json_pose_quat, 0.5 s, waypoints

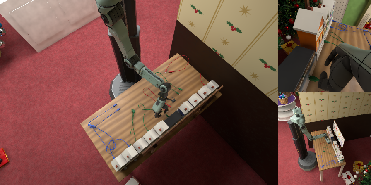R 498 373 66, 22 39 -90, 63 -76 -17, 11, tips 22 35 129, 23 78 131, 8 52 89, -13 48 79. Base. Camera 897 271 1485, -38 -7 -92, -9 99 -4
{"arm": {"position": [0.498, 0.373, 0.066], "rotation": [0.152, -0.922, -0.312, -0.169], "gripper": 0.011, "thumb": [0.022, 0.035, 0.129], "index": [0.023, 0.078, 0.131], "middle": [0.008, 0.052, 0.089], "ring": [-0.013, 0.048, 0.079]}, "base": [0.000, 0.000, 0.000]}

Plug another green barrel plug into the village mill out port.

{"arm": {"position": [0.507, 0.328, 0.067], "rotation": [0.136, -0.903, -0.373, -0.162], "gripper": 0.019, "thumb": [0.022, 0.028, 0.129], "index": [0.022, 0.084, 0.130], "ring": [-0.013, 0.049, 0.080]}}
